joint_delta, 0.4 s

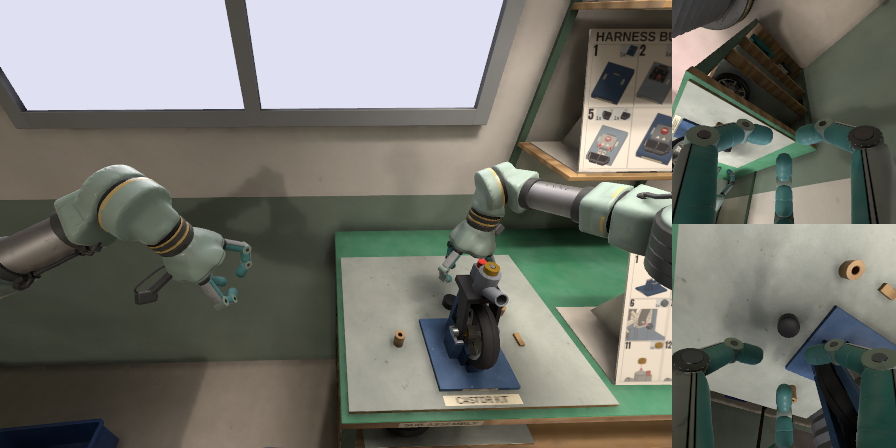R joints 96 32 -112 65 -96 90 -4, 599 -250 109, -8 11 -99, -99 -9 7, 48, tips 0 -32 133, 28 16 133, -28 16 132. L joints 72 57 -59 124 -129 105 110, 465 220 203, 27 -28 -92, 21 95 -23, 28, tips 0 22 133, 19 -11 133, -19 -11 132. Torso joints 423. Base. Camera 114 6 613, 80 5 -60, 6 -100 0

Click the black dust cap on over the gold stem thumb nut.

R432500510479500442501501t500500500i500499500m500500500 L500500500500500500500501t500500500i500500500m500500500 B500500500
